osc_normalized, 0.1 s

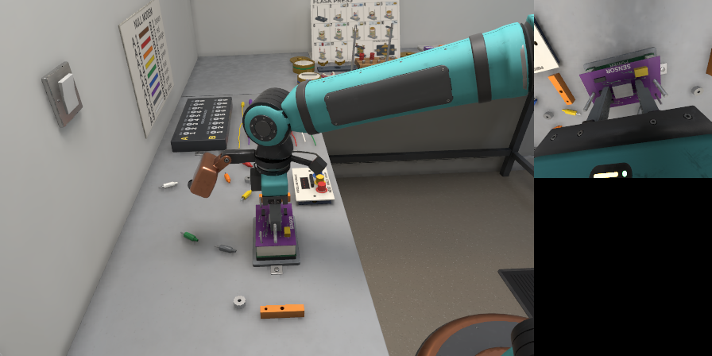R 636 9 867, 0 0 -100, -37 93 0, 43. Base. Camera 422 576 1372, 31 -77 -56, -94 -35 -4

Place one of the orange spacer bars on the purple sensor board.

[0.007, -0.017, 0.088, 0.000, 0.000, 0.000, 0.22, 0.000, 0.000, 0.000]
